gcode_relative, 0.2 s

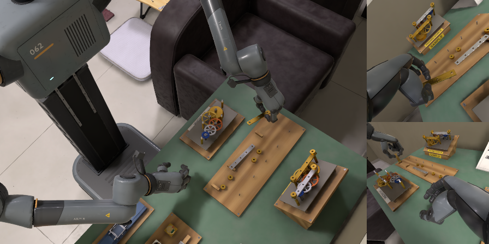R 440 20 63, -39 55 -74, 90 41 -16, 30, tips 17 23 123, 26 70 125, 6 70 125, -15 71 121. L 553 357 69, 1 1 -100, -99 14 -1, 2, tips 17 -32 108, 25 -55 109, 6 -45 64, -14 -43 57. Base. Camera 793 -230 1158, -35 32 -88, 75 66 -7

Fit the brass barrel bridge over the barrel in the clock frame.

T1 G91 G1 X0.0 Y0.0 Z0.0 A0.0 B0.0 C0.0 S30.2
T2 G91 G1 X-10.9 Y-8.5 Z9.7 A-0.1 B0.4 C-13.3 S0.0
